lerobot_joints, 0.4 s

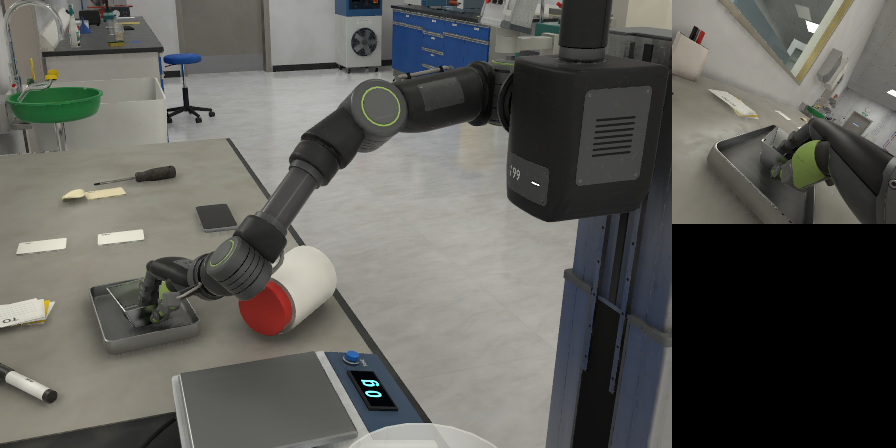R joints 92 -4 31 47 72 75 -42, 659 -143 36, 37 -31 -88, 31 -85 43, 15, tips 16 36 113, 24 67 113, 7 66 114, -12 47 57, -26 45 52. Torso joints 779. Camera 673 854 533, -27 -89 -35, -96 30 -1
{"j1.pos": 92.2, "j2.pos": -4.3, "j3.pos": 31.2, "j4.pos": 46.6, "j5.pos": 71.6, "j6.pos": 74.8, "j7.pos": -42.2, "grip.pos": 18, "thumb_x.pos": 15.7, "thumb_y.pos": 35.8, "thumb_z.pos": 113.1, "index_x.pos": 24.2, "index_y.pos": 67.1, "index_z.pos": 113.3, "middle_x.pos": 6.6, "middle_y.pos": 66.3, "middle_z.pos": 114.1, "ring_x.pos": -11.9, "ring_y.pos": 47.2, "ring_z.pos": 56.5, "little_x.pos": -25.9, "little_y.pos": 45.3, "little_z.pos": 52.0, "t1.pos": 778.9}

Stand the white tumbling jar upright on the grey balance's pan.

{"j1.pos": 99.8, "j2.pos": -2.5, "j3.pos": 32.9, "j4.pos": 54.5, "j5.pos": 72.9, "j6.pos": 77.3, "j7.pos": -42.5, "grip.pos": 29, "thumb_x.pos": 16.1, "thumb_y.pos": 29.7, "thumb_z.pos": 113.1, "index_x.pos": 24.8, "index_y.pos": 70.5, "index_z.pos": 113.8, "middle_x.pos": 6.6, "middle_y.pos": 70.5, "middle_z.pos": 114.2, "ring_x.pos": -11.9, "ring_y.pos": 46.3, "ring_z.pos": 61.9, "little_x.pos": -25.9, "little_y.pos": 44.0, "little_z.pos": 57.2, "t1.pos": 778.9}
